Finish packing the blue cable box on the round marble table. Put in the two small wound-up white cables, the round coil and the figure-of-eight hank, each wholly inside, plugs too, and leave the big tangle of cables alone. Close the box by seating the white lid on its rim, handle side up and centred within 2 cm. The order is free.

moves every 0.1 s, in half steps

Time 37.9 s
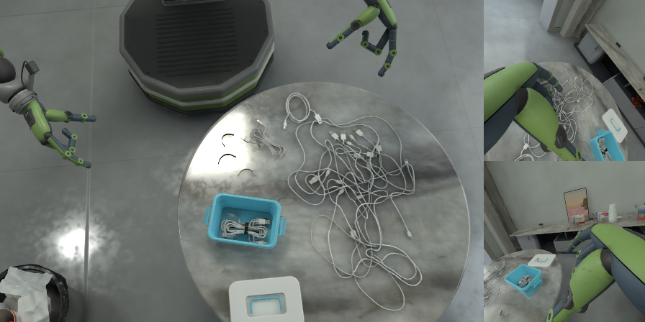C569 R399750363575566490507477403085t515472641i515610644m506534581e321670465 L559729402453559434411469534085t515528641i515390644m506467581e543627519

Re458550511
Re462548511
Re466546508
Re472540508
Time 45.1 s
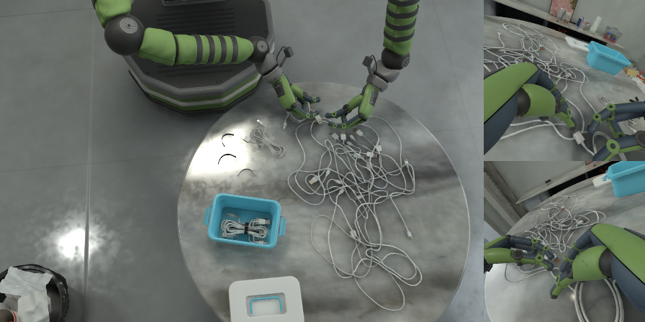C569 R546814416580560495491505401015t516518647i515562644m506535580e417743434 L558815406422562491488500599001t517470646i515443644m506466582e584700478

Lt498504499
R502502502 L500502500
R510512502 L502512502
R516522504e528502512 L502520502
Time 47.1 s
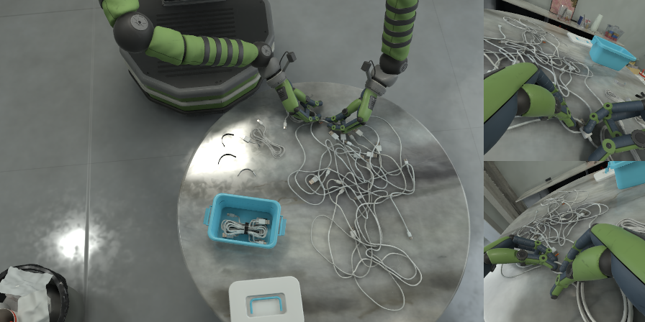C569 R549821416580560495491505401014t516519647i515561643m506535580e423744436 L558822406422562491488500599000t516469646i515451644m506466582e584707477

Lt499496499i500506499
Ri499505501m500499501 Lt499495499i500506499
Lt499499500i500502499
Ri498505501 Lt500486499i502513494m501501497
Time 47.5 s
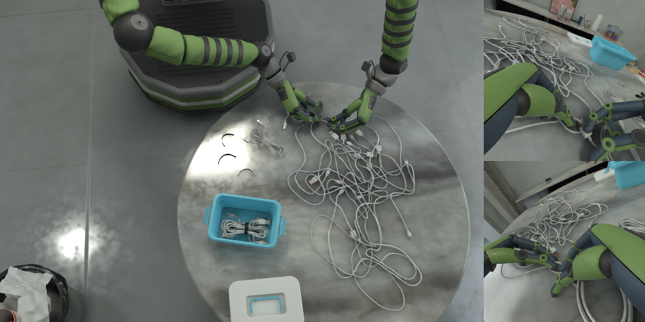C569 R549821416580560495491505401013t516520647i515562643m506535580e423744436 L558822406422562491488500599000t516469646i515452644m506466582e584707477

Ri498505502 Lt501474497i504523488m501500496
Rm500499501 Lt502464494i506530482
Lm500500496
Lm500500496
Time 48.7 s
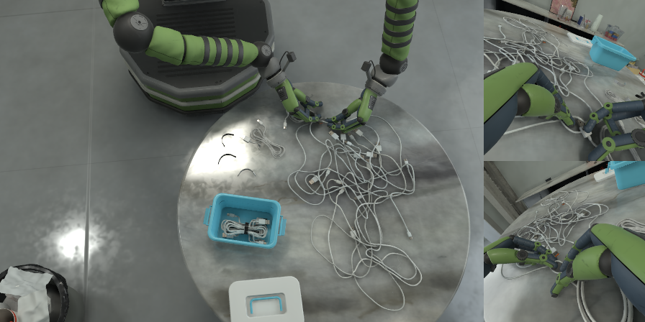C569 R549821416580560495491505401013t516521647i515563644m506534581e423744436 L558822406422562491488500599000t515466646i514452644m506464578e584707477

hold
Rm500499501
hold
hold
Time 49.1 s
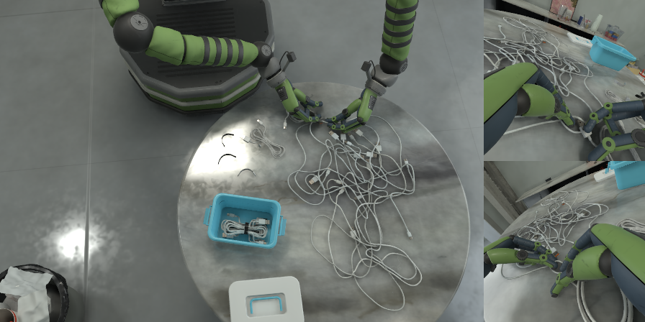C569 R549821416580560495491505401013t516521647i515563644m506534581e423744436 L558822406422562491488500599000t515466646i514452644m506464578e584707477

Rm500500501
Rt499498499 L500498500
L500494494
L500490488
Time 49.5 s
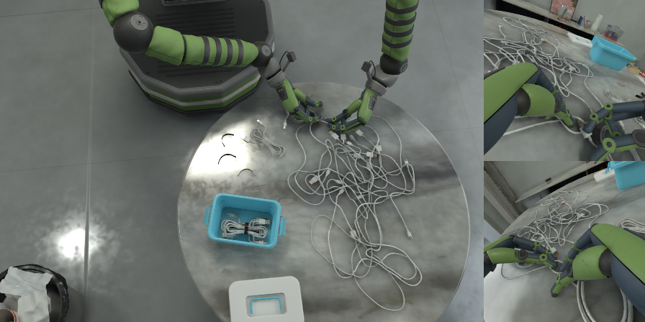C569 R549821416580560495491505401013t516521647i515563644m506534581e423744436 L559822406422561491488500599000t515466646i514452644m506464578e584707476

L500488482
L500488480
L498490478
L496494478
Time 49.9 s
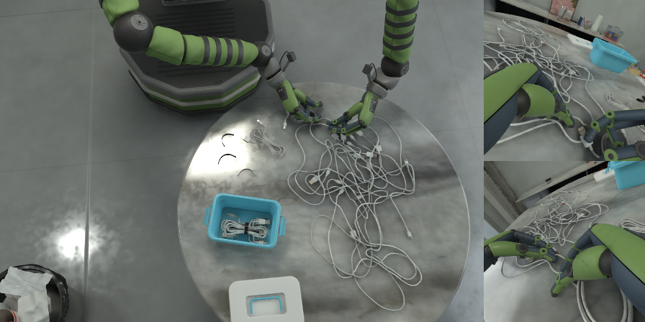C569 R549821416580560495491505401013t516521647i515563644m506534581e423744436 L559821402422562491488500599000t515466646i514452644m506464578e583706475

Rt499498498 L496496478
Ri499503501 L496496480
L498496486
L498498492
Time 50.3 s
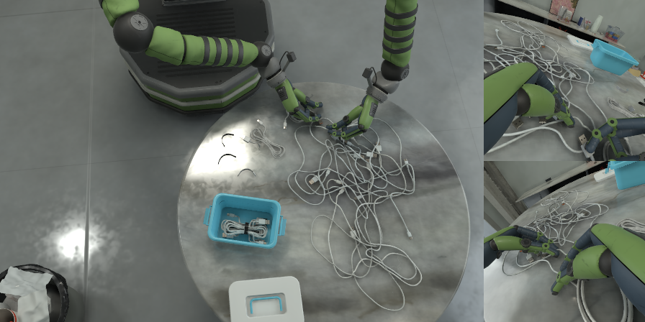C569 R549821416580560495491505401010t517524647i515562644m506535581e423744436 L558820399422562491489500599000t515466646i514452644m506464578e582707473

hold
L498498500
hold
hold
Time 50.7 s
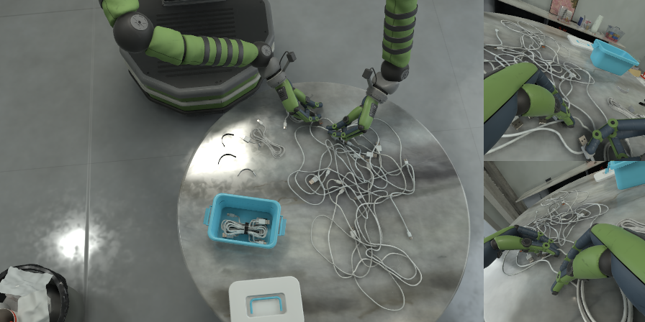C569 R549821416580560495491504401009t517524647i515562644m506535581e423744436 L558821399422562491488500599000t515466646i514452644m506464578e582707473

hold
hold
Ri500503501
Rm500499501
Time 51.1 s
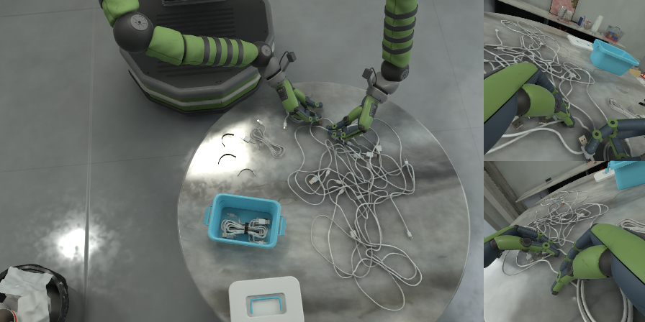C569 R549821416580560495491505401009t517524647i515562644m506535581e423744436 L558821399422562491488500599000t515466646i514452644m506464578e582707473

hold
hold
Ri499503501m500500501
hold
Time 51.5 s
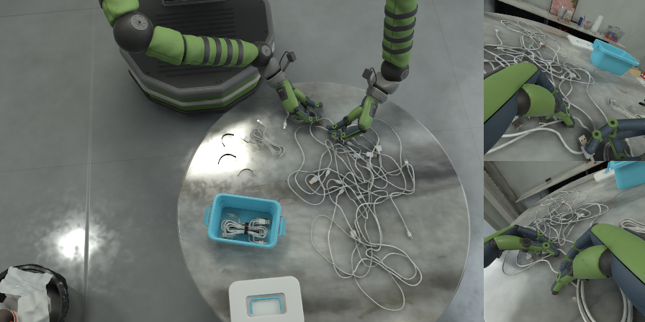C569 R549821416580560495491505401009t517524647i516562644m506534582e423744436 L558821399422562491488500599000t515466646i514452644m506464578e582707473

Ri498503501
hold
hold
hold
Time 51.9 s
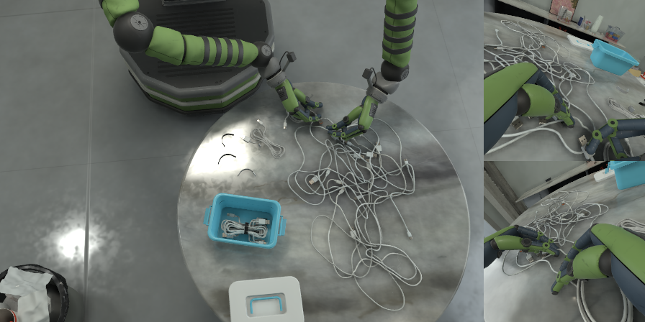C569 R549821416580560495491505401009t517524647i515562644m506534582e423744436 L558821399422562491488500599000t515466646i514452644m506464578e582707473

Ri499504501
hold
hold
hold
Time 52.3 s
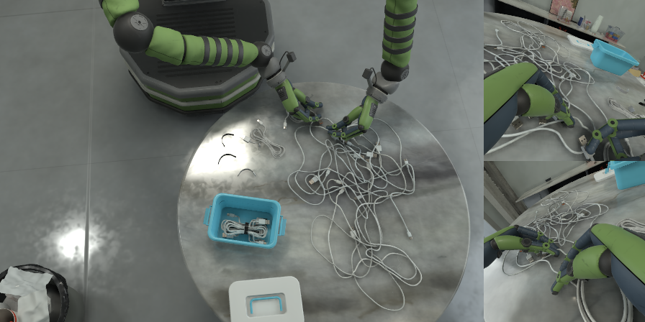C569 R549821416580560495491505401009t517524647i515562644m506534582e423744436 L558821399422562491488500599000t515466646i514452644m506464578e582707473

hold
hold
hold
hold
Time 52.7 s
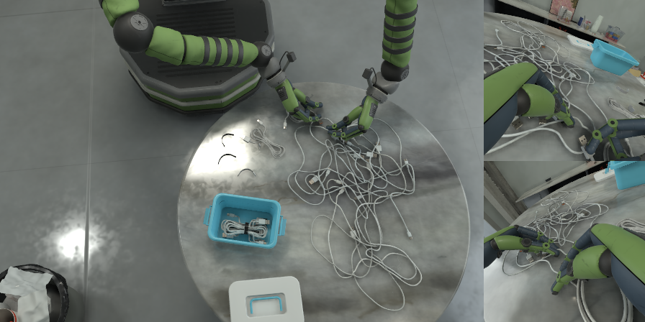C569 R549821416580560495491505401009t517524647i515562644m506534582e423744436 L558821399422562491488500599000t515466646i514452644m506464578e582707473

hold
hold
Rt499495499
hold
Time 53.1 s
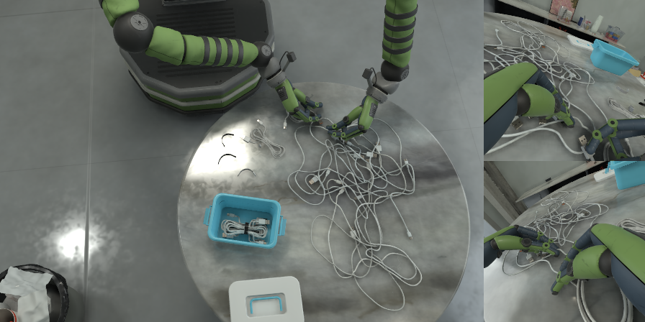C569 R549821416580560495491505401010t517523647i515562644m506534582e423744436 L558821399422562491488500599000t515466646i514452644m506464578e582707473

hold
hold
hold
hold
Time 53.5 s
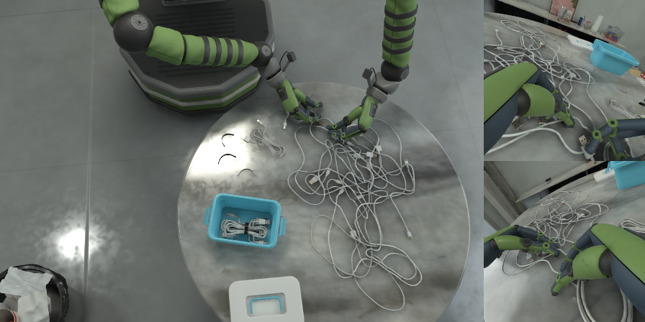C569 R549821416580560495491505401011t517523647i515562644m506534582e423744436 L558821399422562491488500599000t515466646i514452644m506464578e582707473

hold
Rm500499500
hold
Ri498503501
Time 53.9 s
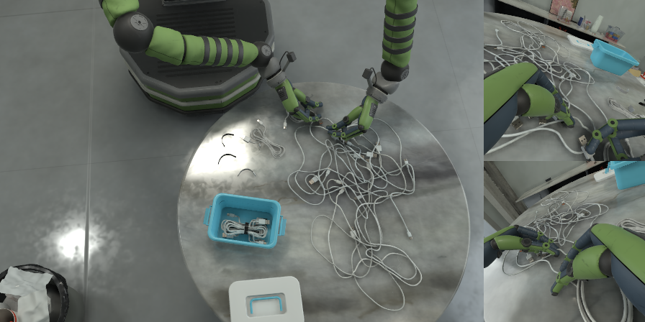C569 R549821416580560495491505401011t517523647i515562644m506534582e423744436 L558821399422562491488500599000t515466646i514452644m506464578e582707473

hold
hold
hold
hold
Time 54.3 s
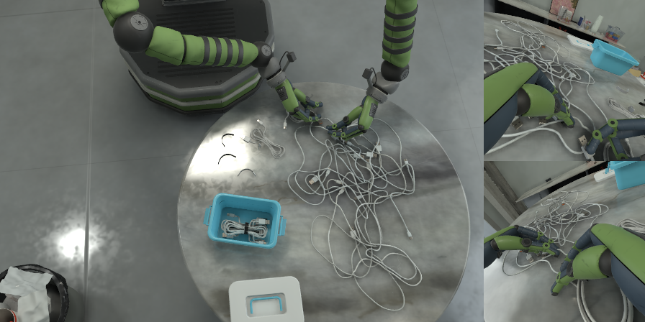C569 R549821416580560495491504401010t517522647i515562644m506534582e423744436 L558821399422562491488500599000t515466646i514452644m506464578e582707473

hold
Ri499504501
hold
hold
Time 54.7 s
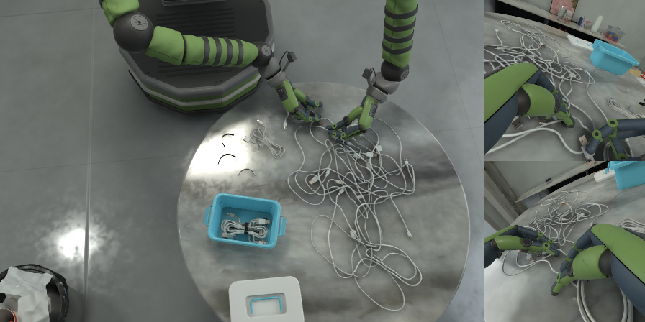C569 R549821416580560495491504401011t517522647i515562644m506534582e423744436 L558821399422562491488500599000t515466646i514452644m506464578e582707473

hold
hold
hold
hold
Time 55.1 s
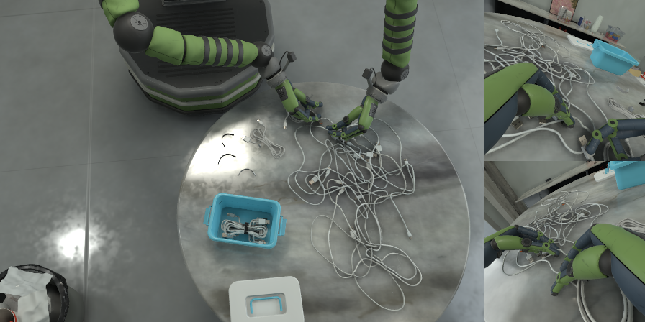C569 R549821416580560495491504401011t517522647i515562644m506534582e423744436 L558821399422562491488500599000t515466646i514452644m506464578e582707473

hold
Ri500504501
hold
hold
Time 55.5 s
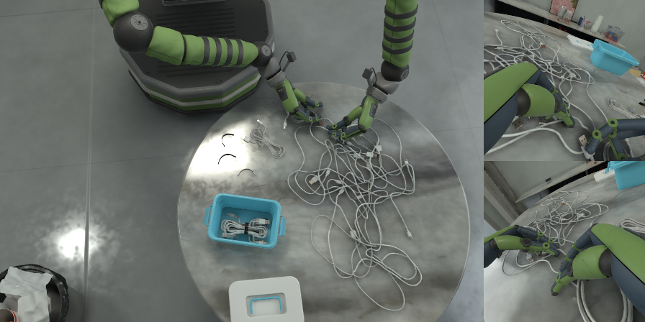C569 R549821416580560495491505401011t517522647i516562644m506534582e423744436 L558821399422562491488500599000t515466646i514452644m506464578e582707473

hold
R498486500t499494499i499506501 Lt502470495i506528484m500500497
R496470500 Lt501486499i503513492m500501499
R486454496502502502500i498506500 Lt500506501i501494498m500501501
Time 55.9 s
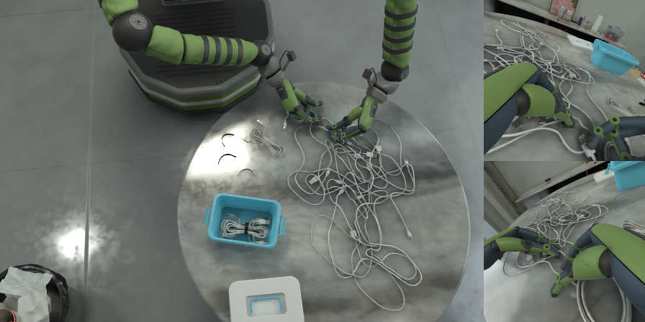C569 R548819416580560495490505401016t517520647i515568645m506534582e422743435 L558821399422562491488500599000t516466647i515451644m506465579e582707473

R470446492504502504500i499500500 Lt499514500i500486499m500501501
R442454487508502508500i500497499 Lt499517500i500485500m500501501
R416468479510502512500i501496500e430450467 L498496500i500489501m500501501
R398482473512504514500 L498482500t499505500i500497501
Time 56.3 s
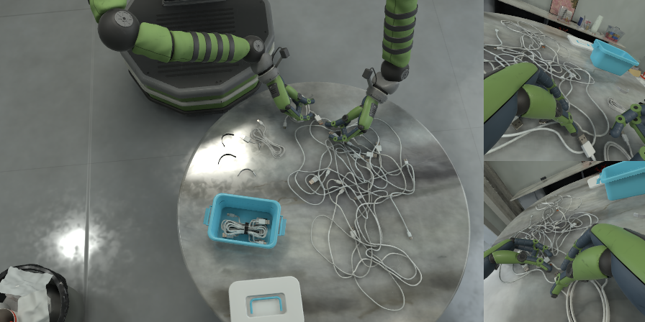C569 R539812414577564497489508401015t517520647i515566644m506534582e416735431 L558820399422561491488500599013t516480647i515436644m506467581e582707473

R388488470512504516500 L498468502i500501500
R384490470514504518500 L494452508
R384492470514504518500e416444479 L486448520502498498500e504444520
R384492470514504518500e416448483 L465456543504496494500
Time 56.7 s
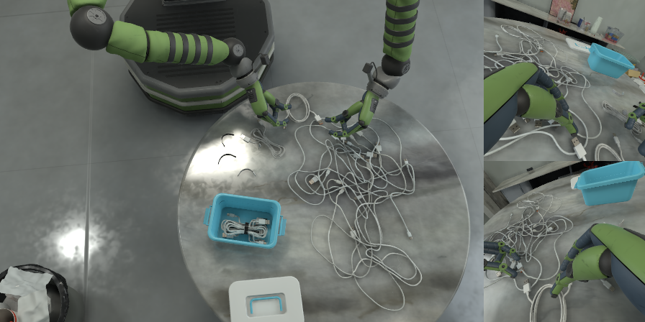C569 R521811409571571500485514402015t517520647i515565644m506534582e403726427 L557814401422562491488500599013t516480647i515437644m506467581e582701474

R386494470514506516500 L447470567506492490500
R394498472512506516500 L433482585508492488500t499501499m500499500
R406504475510504514500 L425488595508490488500
R436516485508502510500 L421490599508490488500
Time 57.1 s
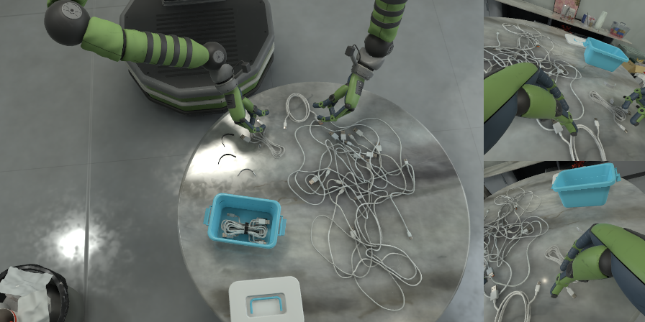C569 R504812405565576503481519404014t517520647i515565644m506534582e391719425 L547811413427567489482497598011t516479647i515437644m506467582e583690481

R462526491 L421492601508490488500m500499500
R484526498 L421492597510490488500
L427496591510492488500
L443510571508494490500
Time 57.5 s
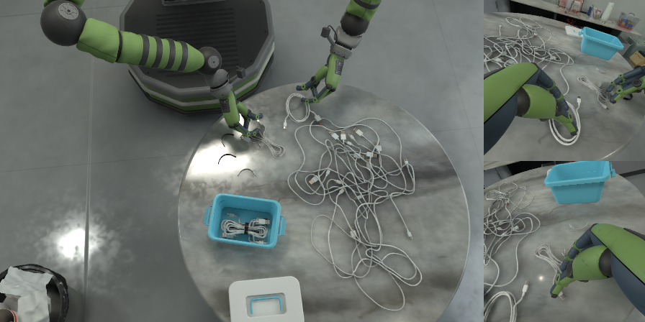C569 R501816404564577504481521404014t517520647i515565644m506534582e388719425 L536811428432572488476494597011t516478647i515437644m506467582e584683487

L463522549504496492500
L478522526m500499501
Rt499497498 L490514512t500503499
R498498500
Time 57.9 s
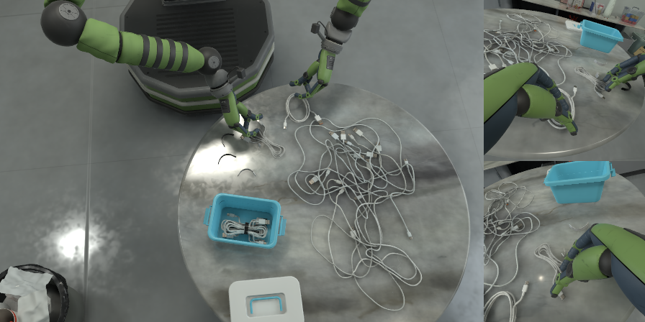C569 R501816404564577504481521404013t517521647i515565644m506534582e389719425 L532814432434574488475493597011t516478647i515437644m506466582e584684487

hold
hold
hold
hold
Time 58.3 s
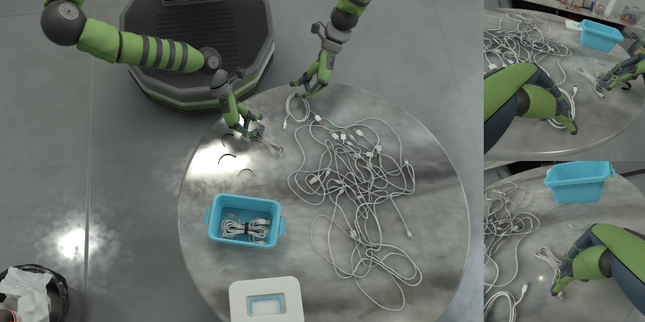C569 R501816404564577504481521404012t517522647i515565644m506534582e388719425 L532815432434574488475493597011t517477647i515437644m506466582e584684487

hold
hold
hold
hold
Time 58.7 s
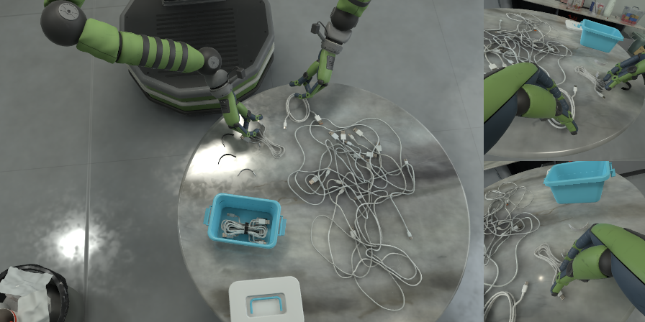C569 R501816404564577504481521404012t517522647i515565644m506534582e388719425 L532815432434574488475493597011t517477647i515437644m506466582e584684487

hold
R500510504 L498506502
R502520506 L498516502
R504530506e510534502 L498524502
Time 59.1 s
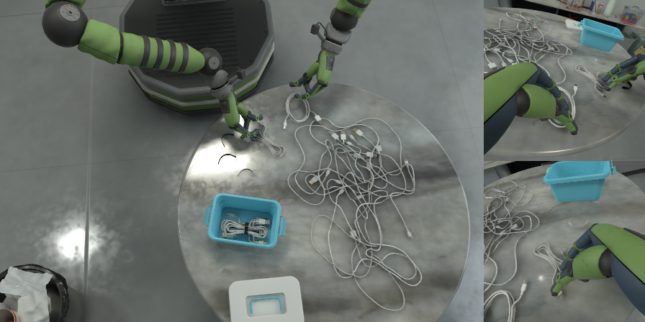C569 R501818404564577504481521404012t517522647i515565644m506534582e389720425 L532816432434574488475493597011t517477647i515437644m506466582e585685486

R504532508 L500526500
R500524524496498500500 L500526500
R497516542492496500500 L498526502
R495508558490496502500t499495499 L498524508
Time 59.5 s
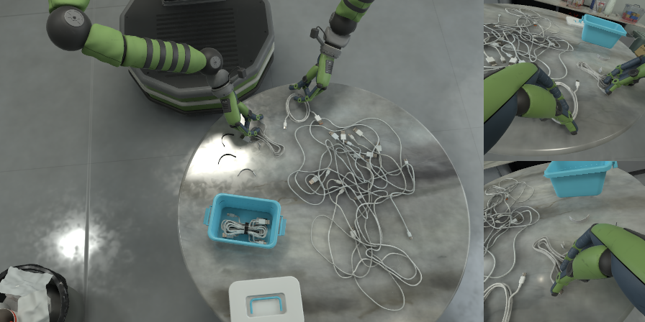C569 R502821408563577502482518403012t517522647i515565644m506534582e390725425 L532821432434574488475493597011t517477647i515437644m506466582e586689485

R493506566490494502500 L498520514498502500500
R493504572490494502500t498495499e506518502 L498512526
R493504574490494502500i499498499m500500499 L497506538496504498500
R493506576490494502500t498497500m501500499 L497502546494506498500
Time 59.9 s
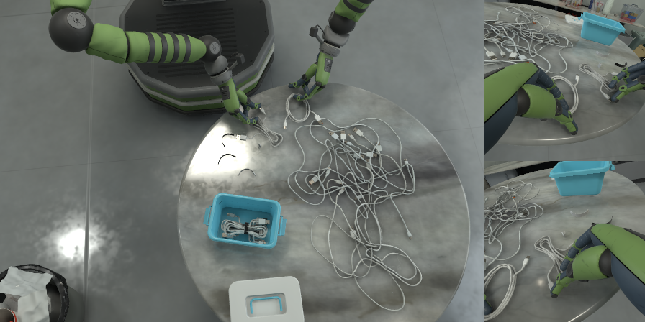C569 R501822418563578499484512402014t516520647i515565644m506534582e390727425 L532823436434574488476495597011t517477647i515437644m506466582e587692486

R493506576490494502500 L497500550494506498500
R493504574488494502500 L497500552494506498500t499503499m500500499
R493504574488494502500e518522504 L495500554494506498500
R493504574490494502500i500498500 L495502548494506500500
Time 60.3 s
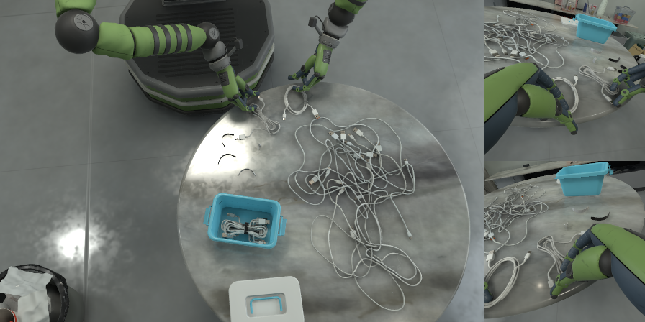C569 R500822429562579496487505401016t516518647i515565643m506533581e393729426 L532823444434574487480499598010t517477647i515437644m506467582e589693489

R493506574490494502500 L495504544496506500500t498504500m501500499
R491506566492494502500 L497506536
R489510558 L496508532i499502500
R489512546498496500500 L496512526
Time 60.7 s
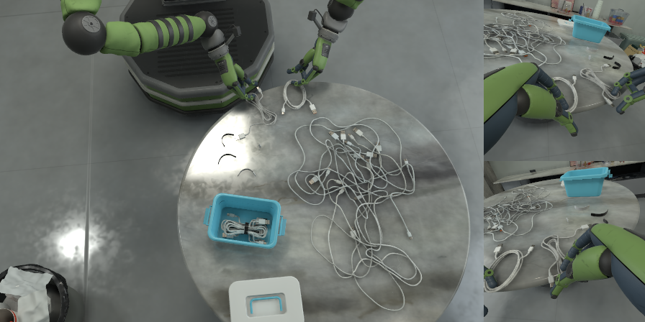C569 R498823438561579494490500401016t516518647i516566644m506533581e396732427 L531823449434574487482501598014t516479647i516435644m506467581e591694492

R489516536 L496516524i499504500
R488522528i499496500 L496522522i499506499
R490526524502500502500i499493499 L496526522i499508499
R490526520i498490498 Li499510498
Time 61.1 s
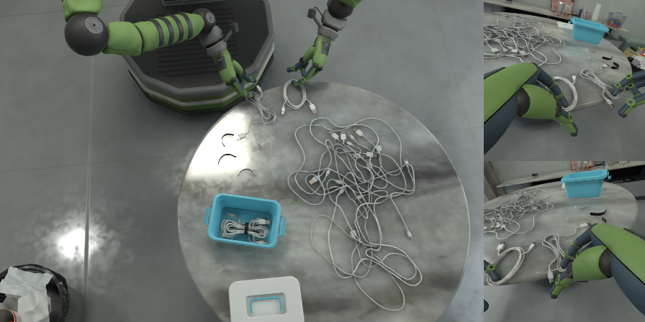C569 R498823441563578492490497401019t516518647i517572645m506533581e397733427 L531823451434574485482504598016t516479647i517430645m506467582e592696493

Ri498488498 Li498513498
Ri498486497 Li498515498
Ri497484497 Li498516498
Ri496482496 Li498518497
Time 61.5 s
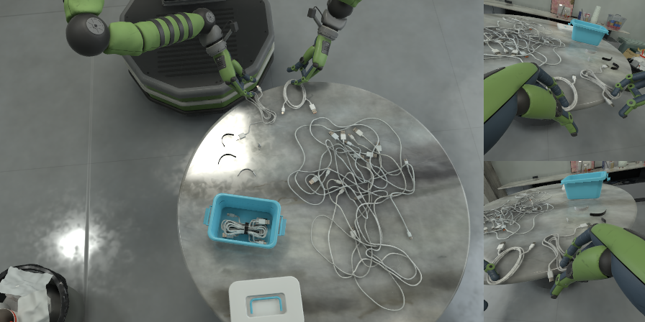C569 R498823441563577490490496401019t516519647i518572645m506533581e397734427 L532823451434573484481505598016t516479647i517430645m506467582e592696493

Ri496481496 Li498519496
Ri497480495 Li498520496
R492524514i498478495 Li498522495
Ri498477495 Li499523495
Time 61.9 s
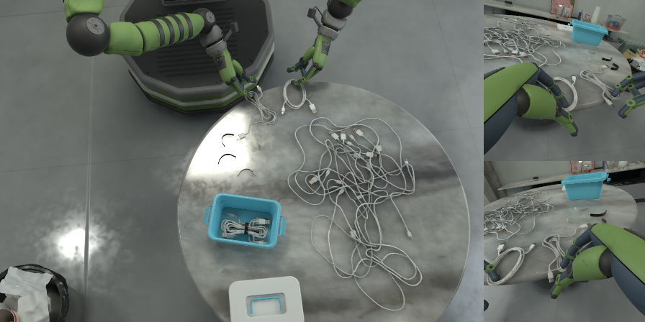C569 R498823441563577490490495401018t516519647i517570645m506533581e397734427 L532824451434574484482504598013t516479647i515437644m506467581e592696493

Ri498476494 Li499523494
Ri499487496 Li500501500
Ri499507502 Li499489503
R498498500i499513504 L500496500i499487503
